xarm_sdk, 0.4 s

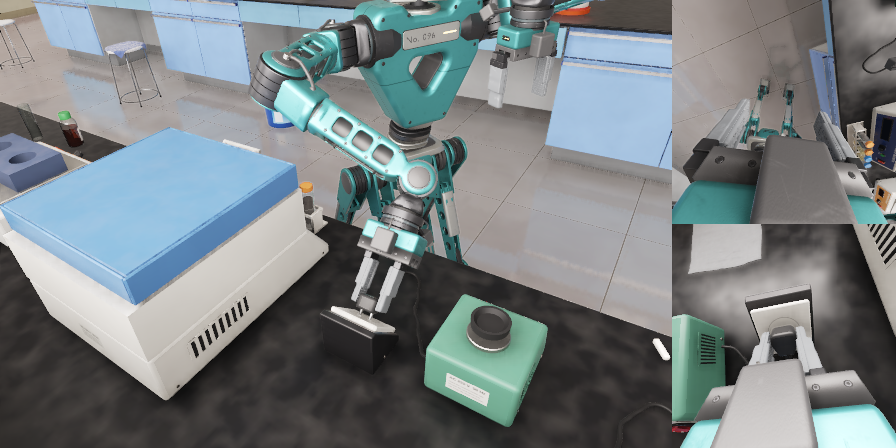R 558 -420 909, 35 -62 -71, -87 -49 0, 34. L 409 -20 1121, 0 0 -100, 0 -100 0, 94. Camera 1050 -678 1457, -75 32 -58, 43 90 -6
right.set_servo_cartesian([558.2, -419.8, 908.5, -179.9, -45.0, -60.9])
right.set_gripper_position(311)
left.set_servo_cartesian([408.9, -20.3, 1120.9, 180.0, 0.0, 0.0])
left.set_gripper_position(850)

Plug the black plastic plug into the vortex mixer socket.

right.set_servo_cartesian([562.7, -429.0, 898.9, -180.1, -45.1, -60.7])
right.set_gripper_position(7)
left.set_servo_cartesian([409.4, -20.7, 1120.7, 180.0, 0.0, 0.1])
